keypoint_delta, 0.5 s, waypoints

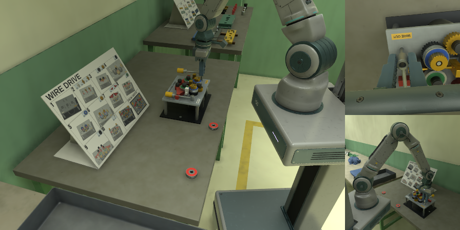R 128 540 1087, 0 100 0, -30 0 -95, 16. Base. Camera 677, -1 58 81, 100 1 0

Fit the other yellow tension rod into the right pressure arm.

R499510501496499486505499515 B500500500
